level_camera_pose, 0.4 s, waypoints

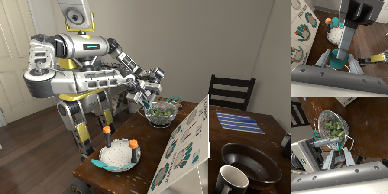R -10 289 675, 33 77 55, -39 64 -66, 28. L -2 301 685, -39 64 -66, -86 0 51, 57. Base. Camera 484, 0 37 93, 100 -1 0
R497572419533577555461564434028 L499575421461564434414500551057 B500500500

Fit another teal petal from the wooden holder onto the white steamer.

R499575421533577555461564434028 L499575421461564434414500551052
